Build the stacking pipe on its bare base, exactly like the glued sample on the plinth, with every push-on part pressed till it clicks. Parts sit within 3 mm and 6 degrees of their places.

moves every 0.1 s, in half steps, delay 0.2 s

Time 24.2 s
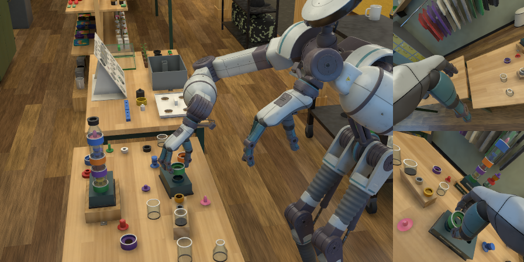C527 R474757668500600502412501452051t521521653i533592654m510593654e506704796 L543660525500600500590500544119t522514652i530370654m506370654e666663526

R500518500
R500514500
R502514500
R502514500
R500512498e498498498
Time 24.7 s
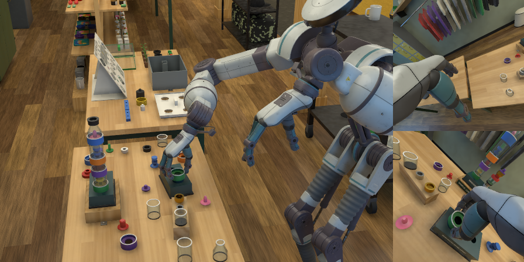C527 R474764668500600502412501452051t521521653i533592654m510593654e507706795 L543660525500600500590500544119t522514652i530370654m506370654e666663526

hold
hold
hold
Rt502521497i499491499m499490498
Rt503532493i499485498m499485496
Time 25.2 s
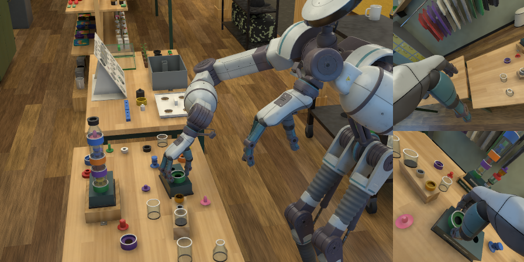C527 R474766668500600502412501452051t521521653i533592654m510593654e507706795 L544660525500600500590500544119t522514652i530370654m506370654e666663526

R500504502t503534492i499484497m499484495
R500508502t503534491i499483496m499483495
R500516500
R500524500
R500534502i497485497
R500540502
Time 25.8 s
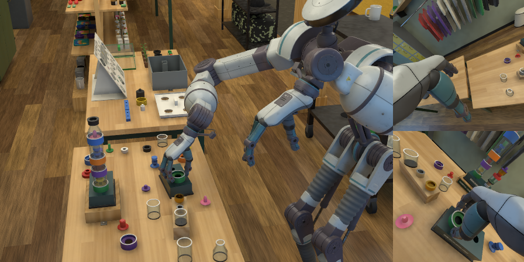C527 R475766668500600501412501452048t521522653i535590654m508592654e508707795 L544660525500600500590500544119t522514652i530370654m506370654e666663526

R498536502
hold
hold
R499526504t503526495i499489498m501489498
R499520504t501509499i500496500m500496500
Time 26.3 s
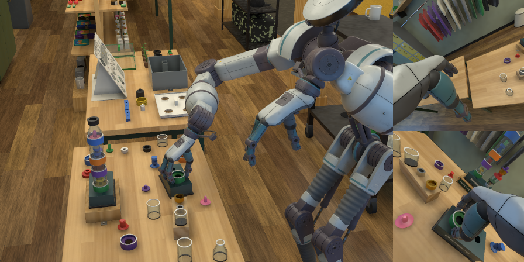C527 R475768668499600501413500452048t520522653i534589654m508591653e508708795 L544660525500600500590500544119t522514652i530370654m506370654e666663526

R500514502t500499500i499500500m500500501
R500510502i499501500m500501500
R500508502t500499500
R500504502i500501500m500500499
R500502502t500498500i500503500m500502500
